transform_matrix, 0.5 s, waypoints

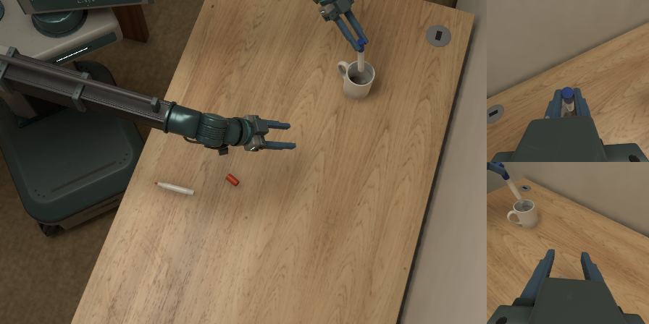R 621 556 208, 18 77 -62, 97 -23 0, 44. L 477 845 223, 80 23 -55, 28 -96 0, 18. Camera 1171 187 1807, -32 14 -94, 44 90 -2
right matrix: 0.143 0.973 0.179 0.621 0.599 -0.229 0.767 0.556 0.788 -0.003 -0.616 0.208; gripper: 0.044
left matrix: 0.531 0.275 0.801 0.477 0.151 -0.961 0.230 0.845 0.834 -0.001 -0.552 0.223; gripper: 0.018

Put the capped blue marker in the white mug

right matrix: 0.144 0.973 0.179 0.622 0.600 -0.230 0.766 0.557 0.787 -0.003 -0.617 0.153
left matrix: 0.532 0.275 0.801 0.478 0.151 -0.961 0.230 0.844 0.833 -0.001 -0.553 0.169; gripper: 0.000
